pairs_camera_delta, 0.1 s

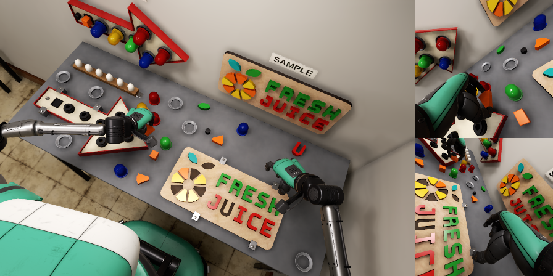R 211 132 853, -7 40 91, -41 -84 34, 44, tips 15 6 125, 15 87 126, 7 43 74, -10 40 66, -21 39 60. L -212 -28 961, -6 39 92, -38 84 -38, 23, tips 15 -21 124, 15 -73 125, 6 -45 63, -10 -43 56, -22 -42 51. Base. Camera 960, 7 -41 -91

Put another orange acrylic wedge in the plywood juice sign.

R: position x=+0 y=+0 z=+0 grip=+1 thumb thumb_x=+0 thumb_y=+0 thumb_z=+0 index index_x=+0 index_y=+0 index_z=+0 middle middle_x=+0 middle_y=+1 middle_z=-1 ring ring_x=+0 ring_y=+0 ring_z=+0 little little_x=+0 little_y=+0 little_z=+0 | L: position x=+50 y=+38 z=-13 rotation rx=-0.1 ry=+0.4 rz=+1.2 grip=-16 thumb thumb_x=+1 thumb_y=-20 thumb_z=-5 index index_x=+3 index_y=+20 index_z=-5 middle middle_x=+0 middle_y=+0 middle_z=+0 ring ring_x=+0 ring_y=+1 ring_z=+0 little little_x=+0 little_y=+0 little_z=+0 | base forward=+0 left=+0 turn_left=+0.0
